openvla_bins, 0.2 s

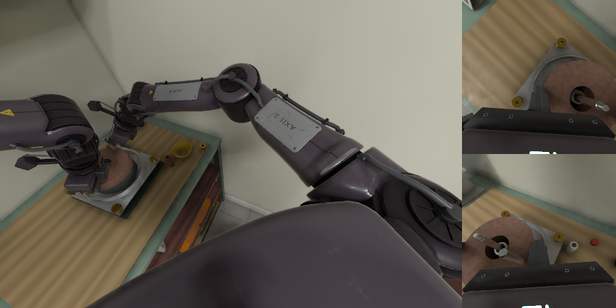R -446 -32 573, -71 55 44, -24 -78 58, 0. L -418 106 475, -36 62 69, -23 -78 58, 0. Base. Head -25 54. Camera 1437, 0 -58 -82

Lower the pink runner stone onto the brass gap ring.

127 123 131 128 128 128 0 129 132 125 128 128 128 0 128 128 128 128 128
